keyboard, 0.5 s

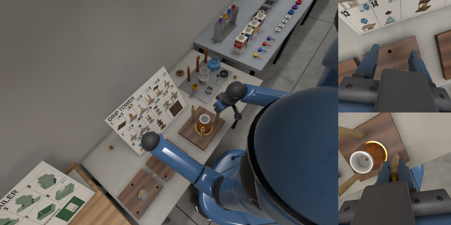R 152 824 478, -16 96 23, 81 0 58, 18. L -177 857 321, -12 94 32, 94 0 35, 61. Base. Camera 988, -11 86 49, 99 12 0

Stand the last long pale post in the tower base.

R> f16 x18
